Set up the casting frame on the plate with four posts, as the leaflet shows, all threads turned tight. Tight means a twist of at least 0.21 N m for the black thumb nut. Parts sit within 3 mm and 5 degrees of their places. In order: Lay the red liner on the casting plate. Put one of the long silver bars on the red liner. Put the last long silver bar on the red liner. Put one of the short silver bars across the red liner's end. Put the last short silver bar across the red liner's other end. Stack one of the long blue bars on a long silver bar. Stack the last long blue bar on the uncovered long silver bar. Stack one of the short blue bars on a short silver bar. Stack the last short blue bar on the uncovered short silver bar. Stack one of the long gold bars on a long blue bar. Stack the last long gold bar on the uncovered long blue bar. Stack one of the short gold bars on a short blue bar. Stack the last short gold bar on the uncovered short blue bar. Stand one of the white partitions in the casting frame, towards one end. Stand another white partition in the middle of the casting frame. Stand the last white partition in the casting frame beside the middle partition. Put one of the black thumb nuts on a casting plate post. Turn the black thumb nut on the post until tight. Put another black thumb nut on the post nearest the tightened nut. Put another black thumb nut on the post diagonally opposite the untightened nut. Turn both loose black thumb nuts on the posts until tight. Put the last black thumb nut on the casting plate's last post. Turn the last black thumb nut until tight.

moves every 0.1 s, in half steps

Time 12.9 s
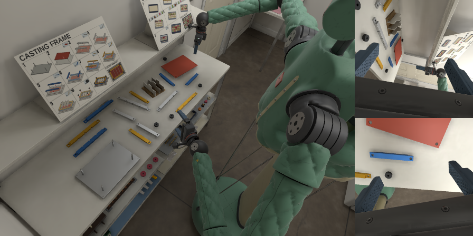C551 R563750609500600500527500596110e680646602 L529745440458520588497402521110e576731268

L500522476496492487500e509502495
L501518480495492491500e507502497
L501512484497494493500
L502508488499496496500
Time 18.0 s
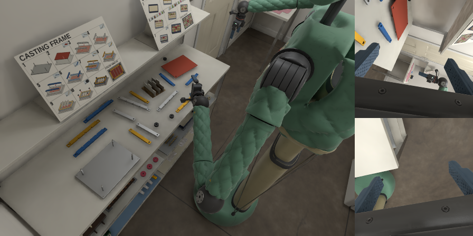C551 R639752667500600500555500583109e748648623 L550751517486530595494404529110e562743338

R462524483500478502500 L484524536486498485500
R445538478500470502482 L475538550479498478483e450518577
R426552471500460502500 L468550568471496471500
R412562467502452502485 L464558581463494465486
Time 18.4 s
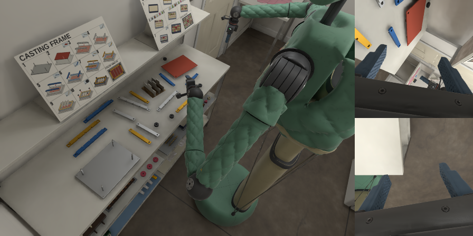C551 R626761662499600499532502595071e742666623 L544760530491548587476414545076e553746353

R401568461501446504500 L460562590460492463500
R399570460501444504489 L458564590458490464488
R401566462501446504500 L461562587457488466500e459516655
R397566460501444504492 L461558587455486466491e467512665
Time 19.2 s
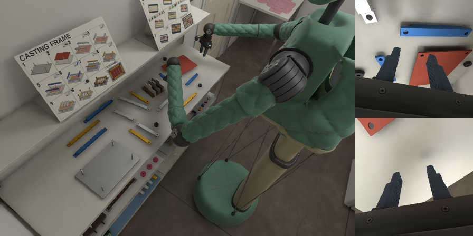C551 R583789649495600497455500589042e706707619 L527787568511590543437473572045e536749419

R411526476502456500500 L450534587454486494500
R426514481502464502500 L451522583457490501500
R447502487502476502500 L457512572464492506500
R469498491500486500497 L463504559472496511500
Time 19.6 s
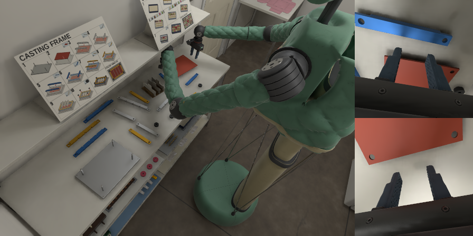C551 R565794645496600496431500573042e690712618 L515794589509599511430498571041e533737454

R487494496500494500500 L475500536482498511500
L484496522490500508500
L490496508
R501496496 L496494501500500502500
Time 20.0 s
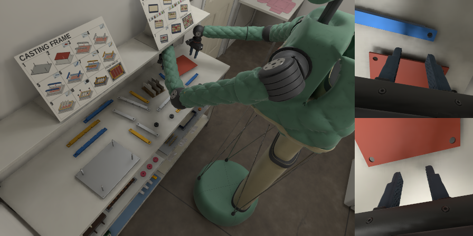C551 R564794645496600496430500571039e688713618 L512794594505600504430500571041e533731466

hold
hold
hold
L502498498
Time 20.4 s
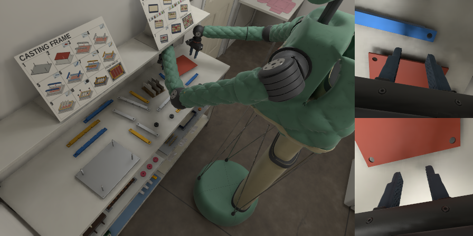C551 R564794645496600496430500572039e688713618 L512794594504600504430500571041e533731466

hold
hold
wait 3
R503494496
R503492494
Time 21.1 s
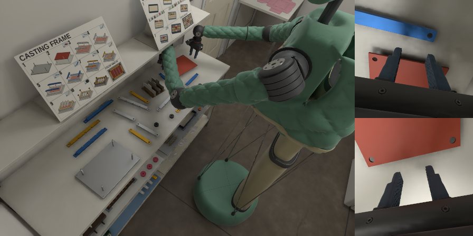C551 R564794645496600496430500572039e688713618 L512794594504600504430500571041e533731466

hold
hold
hold
R499506496 L502504500
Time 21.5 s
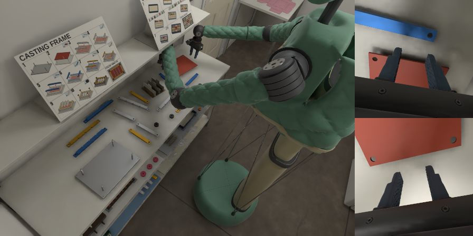C551 R565794644496600496430500572039e689713618 L512794594504600504430500571041e533731466

R497516495 L504512503
R495524493 L506522503
R495526493502498500500 L504528501
R497522493 L504524499
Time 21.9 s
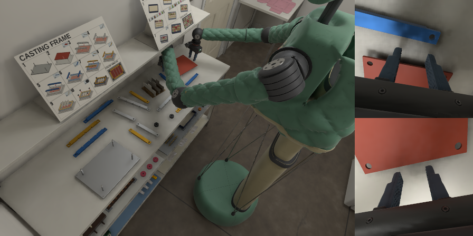C551 R563799644496600496430500571039e687715617 L513799595505600504430500571041e535731468

R499514496500500500500 L504512501
R495504491 L508502503
R492498488 L509498506
R490496488 L511496508
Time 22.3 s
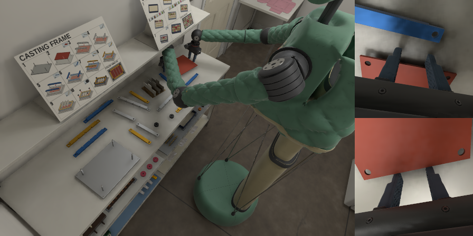C551 R562801643496600496430500571039e685716616 L514802596505600504430500571041e536732469

R492496488 L509496506
R493496491 L508496503
hold
hold
R494494489
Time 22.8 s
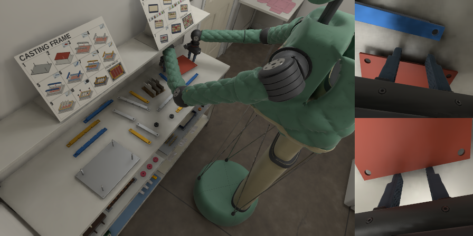C551 R562801642497600497430500571039e684716616 L515802597504600504430500571041e537731470

L508494503
R493490491 L508490503
R493486491 L510484504
R494480489 L510480500
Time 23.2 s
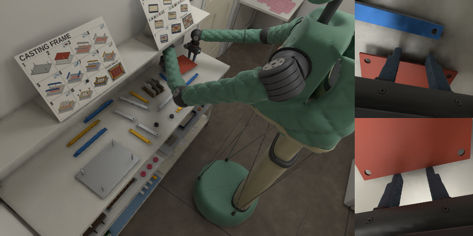C551 R562800642497600497430500571039e685716616 L515801597504600503430500571041e536731470

R495478481498498502500 L512478492502498498500
R495476473498496502500 L516476480502496498500
R494476462498494502500 L518476467502494498500
R494478452497492504500 L520478455502494498500
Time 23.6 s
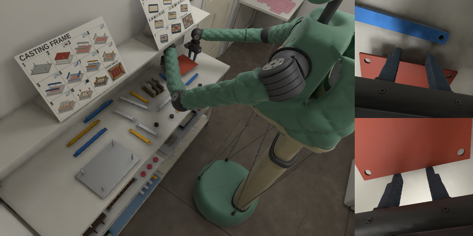C551 R562796639497600497428500569039e686715617 L516797592503600503428500569041e535733464

R494482440497490504500 L524482441504492499500
R494484430498488502500 L526484429503490496500
R493484426498488502500 L526484423503488496500
R491484421498488502500 L524484421503488496500
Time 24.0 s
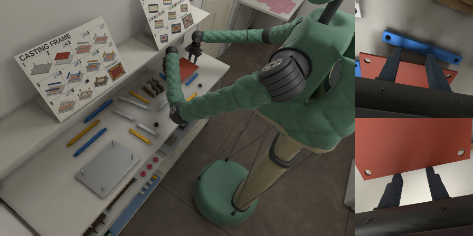C551 R562793625497600497422500563039e688715616 L520794574503600504422500562041e533740448

R488482419498488502500e485508495 L522482421502490498500
R485476420497490504500 L515478423502492498500
R481470420495492503500 L509472424503492496500
R478470419496492501500 L504470428503494496500
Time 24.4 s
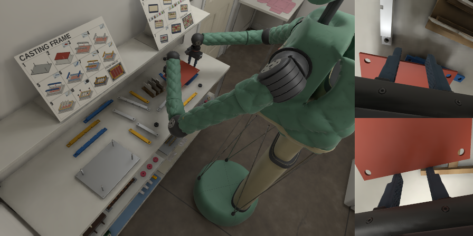C551 R559789610497600497418500558039e687716616 L521789557502600504418499557041e532745430

R473470420498492502500 L496470430503494496500
R467472419 L492472430
R463476419496496501500 L484474430502496498500
R461478420496496501500 L479480433502496498500
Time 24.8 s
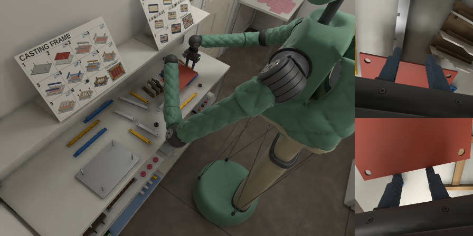C551 R553784595498600497416500555039e681719614 L517784541502600504416499554041e530745415

R457484419495496503500 L473486434
R453488419 L469488436
R451490418 L464490437
R451490422 L464492439
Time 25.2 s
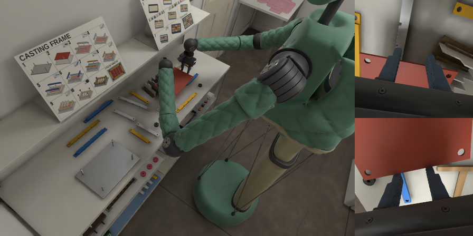C551 R546783583498600497416500554039e671724610 L510783528502600504416499554041e526743401

R451492422498500502500 L462492441
R451492422 L462494441
R453492423 L461492443503502496500
R453492421497502504500 L461492443
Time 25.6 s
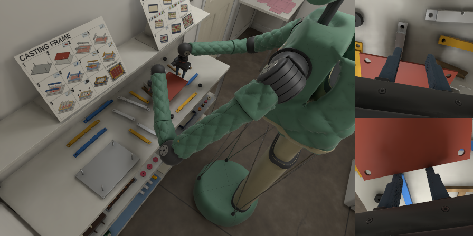C551 R536782568498600497416500555040e659729604 L500782514502600504416500555041e523739388

R458492428 L464494449502502498500
R464492439495502503500 L471494456502502498500
R474494453 L481494470
R478494462 L486494477502502498500
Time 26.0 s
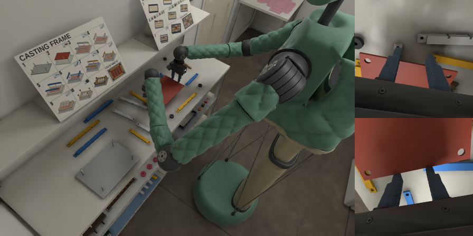C551 R528781556498600496417500556040e651732598 L491782502503600504417500556041e521734378

R486494473 L494494487
L501496496
R498496489498500502500 L504496501
hold
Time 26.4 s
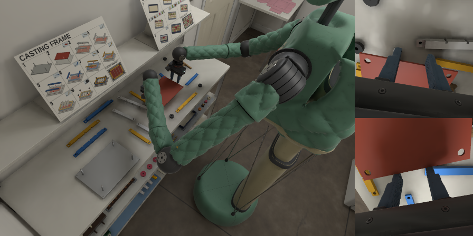C551 R527781554498600496417500556040e649733597 L490781500503600504417500556041e521733376

hold
hold
B501502502
B502508508
B503517516
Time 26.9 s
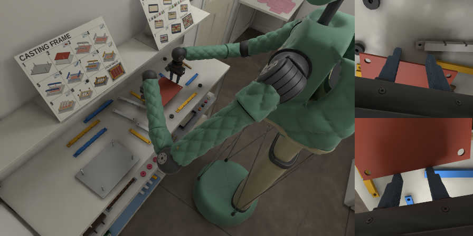C551 R526781553498600496417500556040e645733596 L489781499503600504417500556041e520733373

B505526524
B507534532
B508541539
L502498500504500499500 B509547544
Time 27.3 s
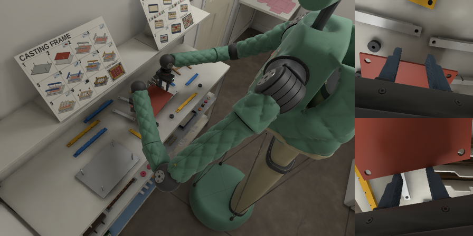C551 R506781529498600496412500548040e621733583 L474781471502600504412500547041e518733350

B509552548
B510555552
B510555552
B509555553
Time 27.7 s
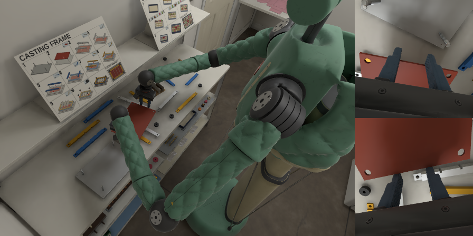C551 R479781488499600496406500534040e586733560 L456782426502600505406500534041e518733313

R503496496498500502500 B509553551
B509548545
B508543541
B507535534
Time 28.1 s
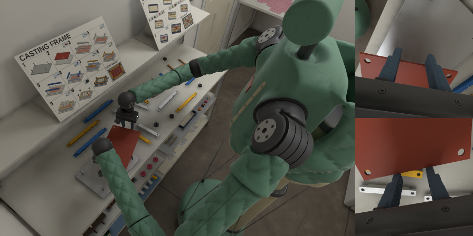C551 R460781446499600496402500520040e556733533 L446782382501600506402500520041e523733279

R504496501 B506528527
B504520519
B502510509
hold
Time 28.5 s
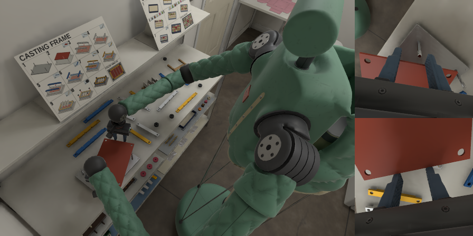C551 R454781428499600496401500515040e545732521 L444782363501600506401500514041e527734265

hold
hold
hold
hold
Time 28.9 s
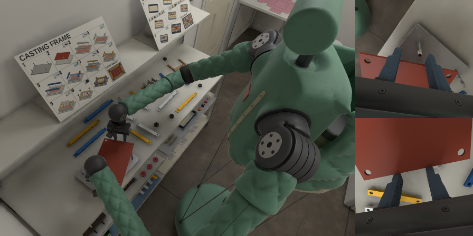C551 R454781429499600495401500515040e545733520 L444781364500600505401500514041e527733265

hold
R503496492496504501500 L496496510502506498500
R509498493496510501500 L489496518504512499500
R517500493496520501500 L475498524504520499500
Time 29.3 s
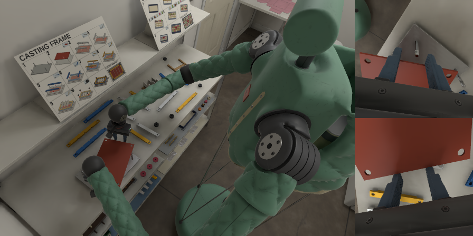C551 R455782428499600495402500518040e546733520 L442782364501600506402500519041e525733266

R524498490496528501500 L465500528502530498500
R527498486496536501500 L453500535502538500500
R527500482496540501500 L451500538504540501500
R525502482498536502500 L457500537504536499500
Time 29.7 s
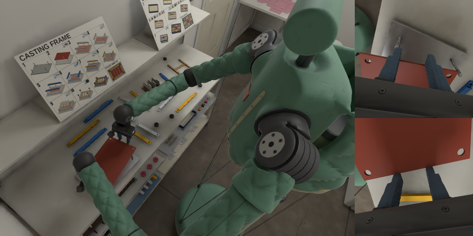C551 R460782428498600495408500539040e552738519 L434782368503600505408501539041e516730272

R520502481496528501500 L468500533504530499500
R511500486496518501500 L483500526504518501500
R506498489496508501500 L495500519504510501500
hold
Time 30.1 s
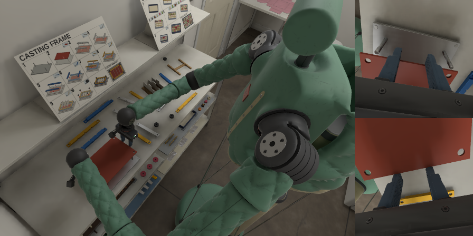C551 R463784426497600496417500556040e555741517 L426783372503600504417500556041e510728276

R499496492498500502500
hold
R497494493
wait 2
R497494495 L508498512
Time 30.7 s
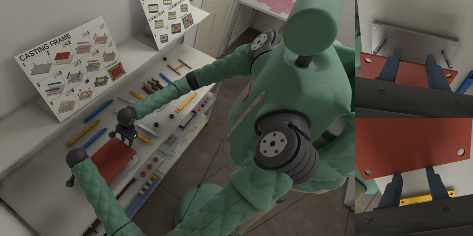C551 R464784426497600496418500557040e555741516 L426783372503600505418500557041e510728276

L508498512505500497500
R497494495496498499500 L508500512
R497494495 L508500512503498496500
R495494495
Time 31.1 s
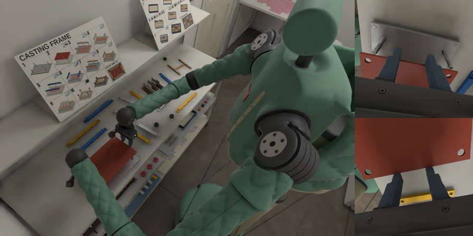C551 R463784426499600496417501556039e554741516 L426784372504600505417501556041e510728277

R495494495498498502500 L508498512
R497496495 L508502510505500497500
R497504493498498502500 L508508510
R497510493 L508514510
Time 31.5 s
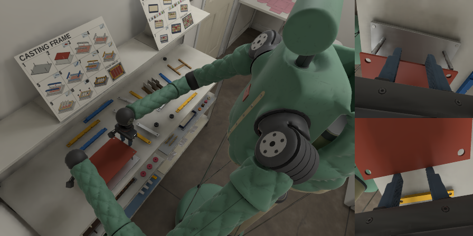C551 R463784426499600496417502556039e554741516 L426785372505600506417501556041e511728277

R497514493 L508518512
R497518493 L508520512
R497520493 L508526512
R499526494 L508530512
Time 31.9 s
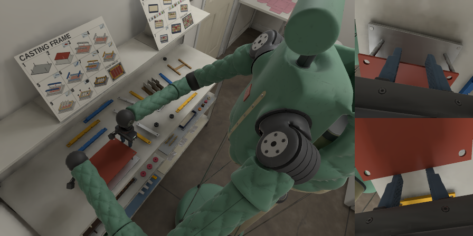C551 R463787426499600496417501556039e555741516 L426788372505600506417501556041e511729278

R497526493 L508530512
R496500501500500500500 L498494500500500500500
hold
hold
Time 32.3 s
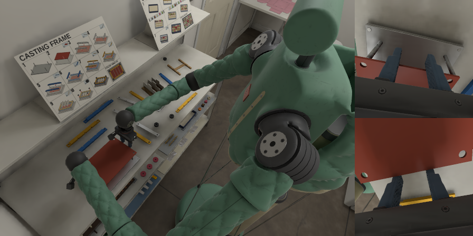C551 R462788426499600497417501556039e554742515 L425790373506600506417501556041e511729278

hold
hold
R506504503498500502500 L508504503
R504510503 L509510506
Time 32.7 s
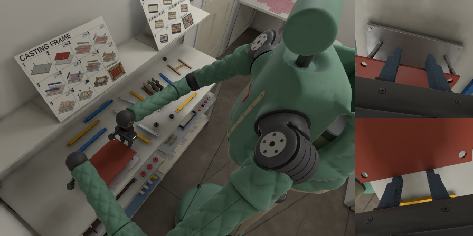C551 R463788426499600496417501556039e555742516 L426789372506600506417501556041e511729278

R504502503498498500500 L507500505500498500500
R502486500 L503486505
R500476500 L504476503
R500474498 L504474503
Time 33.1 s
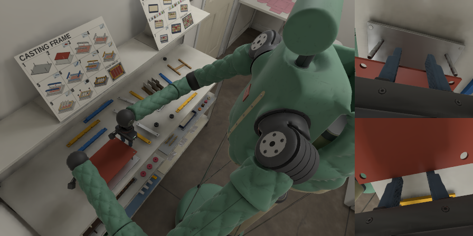C551 R463787427499600495417502555039e555741517 L426788373505600506417501555041e511729278

R502478498 L504476503
R502482498 L504482503
L504488503
R500492500
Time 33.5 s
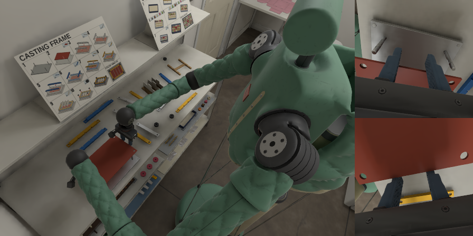C551 R463784427499600496417501556039e555741517 L427785373505600506417501555041e511729277

hold
hold
hold
R500496498 L502496502
R501496496500502500500 L500496502500502500500
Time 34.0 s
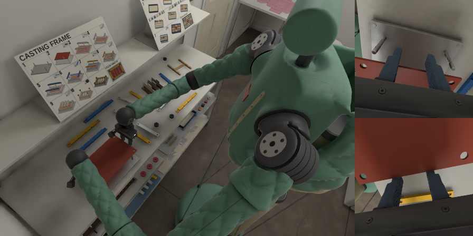C551 R463784427499600496417502556039e555741517 L426785373506600506417501556041e511728277

hold
R501496496 L499496504
R501496496500502502500 L500498502500502500500
L500498502
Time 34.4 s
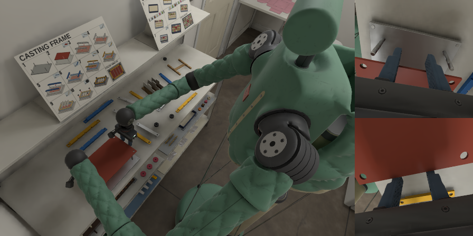C551 R463784426499600496418501557039e554741516 L426786373506600506418501557041e510728277

R503498496 L500498502
R500504498 L502502502
R500510498 L502508502
R502514498 L501514504
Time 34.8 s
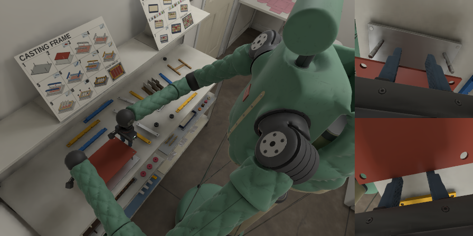C551 R463786426499600496418501557039e555742516 L425787373506600506418501557041e510728278

R502516498 L503516505
R500518500 L504518503
R500518498 L504518503
R502518498 L503518505500500502500
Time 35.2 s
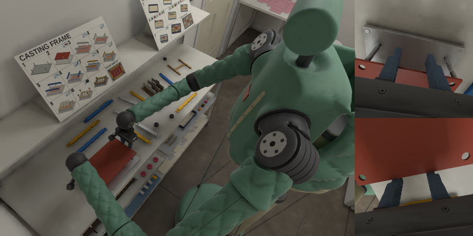C551 R463790426498600496418501557039e556742515 L425792373506600506418501557041e511729279

R502520498 L504520503
R502522500 L504524503500500500500
R502524500 L504532501
R502530500 L504538501
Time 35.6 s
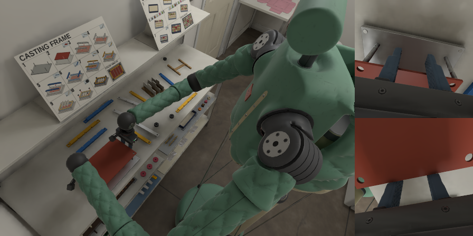C551 R463792425497600495418500557040e556743515 L425792373505600507418500557041e511730280

R502534500501500496500 L504542501
hold
hold
R502530500 L504538501
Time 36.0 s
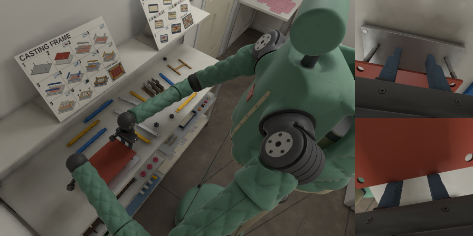C551 R463792425496600495418500557040e556743514 L425792373505600508418500557041e510730280

R502524500 L504532501
R502516500 L504522501
R502506500 L504512501
R502496500 L504502501
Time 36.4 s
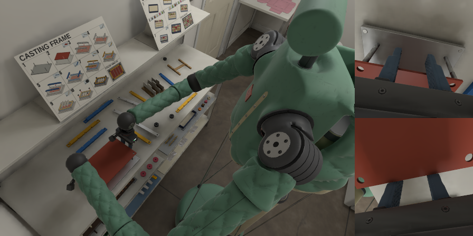C551 R463792426497600496418500557039e556743514 L425792373505600507418500557041e511730280

R502486500 L506494501
R506480499 L508488499
R508478499 L510484500
hold
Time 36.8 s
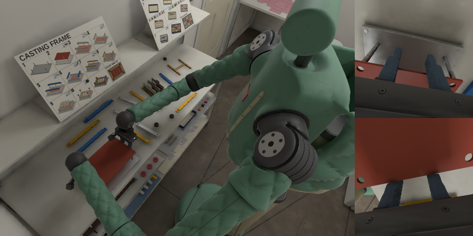C551 R462790426498600496418501557039e555743515 L425791373506600506418501557041e511730278

hold
hold
hold
hold
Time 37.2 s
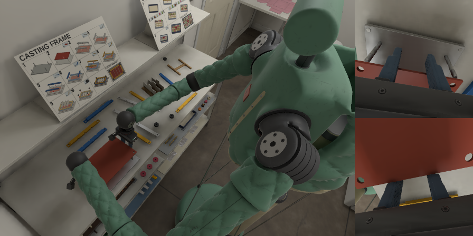C551 R463789426499600496418501557039e556742515 L426790373506600506418501557041e511729279

L502496502
hold
hold
R500496500 L502496500
R496498499498500502500 L498494500500500502500
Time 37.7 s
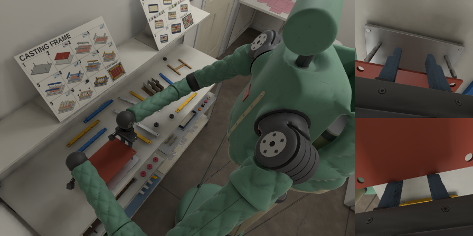C551 R463789426499600496418501557039e555742515 L425790373506600506418501557041e511729278

R492500497497500504500 L494494499497500504500
R490502496497500504500 L494492499497500504500
R490502498497500504500 L496494499499500504500
R494500499 L498494500
